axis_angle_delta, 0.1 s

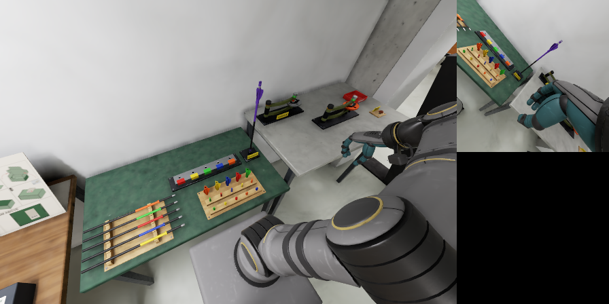R 139 -343 424, -9 -6 -99, 100 0 -9, 23, tips 17 22 105, 18 57 105, 3 57 105. Base. Camera 8 125 824, 59 -28 -76, -43 -90 0

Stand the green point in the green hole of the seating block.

position: 2.6 0.0 -0.6; rotation: -0.55 0.83 0.09 10.5; gripper: 2.3; thumb: 0.0 0.0 0.0; index: -0.1 0.0 0.0; middle: 0.0 0.0 0.0
